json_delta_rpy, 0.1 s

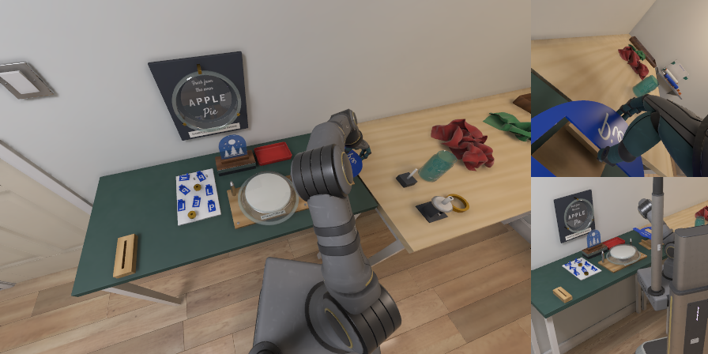R 560 -88 899, 0 0 -100, 30 -95 0, 59, tips 12 4 104, 20 76 106, 5 76 105. Base. Camera 13 169 1460, 59 8 -80, 13 -99 0

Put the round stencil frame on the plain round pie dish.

{"arm": {"position": {"x": -11.4, "y": 13.4, "z": 9.6}, "rotation": {"roll": 0.1, "pitch": 0.0, "yaw": -4.6}, "grip": 0.55}}
